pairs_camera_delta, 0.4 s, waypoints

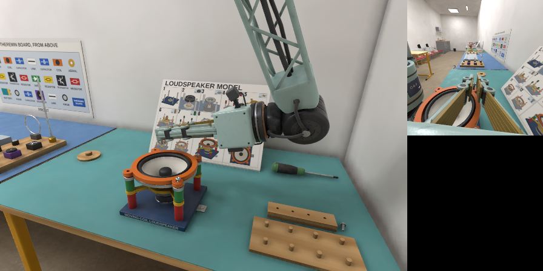R -101 -6 591, -91 9 41, 38 -23 90, 9. Camera 375, 2 -93 -36

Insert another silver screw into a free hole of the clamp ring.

position x=-17 y=+12 z=+8 rotation rx=+6.3 ry=-0.9 rz=+1.0 grip=-9
